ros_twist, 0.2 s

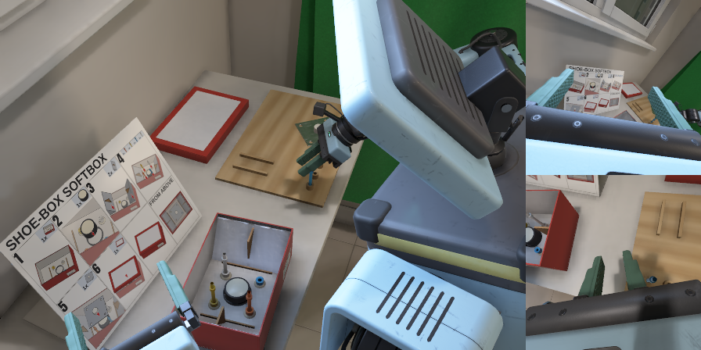R 468 -212 144, 53 42 -73, 62 -78 0, 28. L 332 423 472, 89 -45 -7, -43 -87 24, 110. Base. Camera -24 625 1027, 43 -59 -69, -81 -59 0

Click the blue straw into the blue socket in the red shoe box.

right_twist: {linear: {x: -0.010, y: -0.220, z: -0.004}, angular: {x: -0.05, y: 0.01, z: -0.38}}
right_gripper: {position: 0.028}
left_twist: {linear: {x: 0.000, y: 0.000, z: 0.000}, angular: {x: 0.00, y: 0.00, z: 0.00}}
left_gripper: {position: 0.110}
cmd_vel: {linear: {x: 0.000, y: 0.000}, angular: {z: 0.00}}
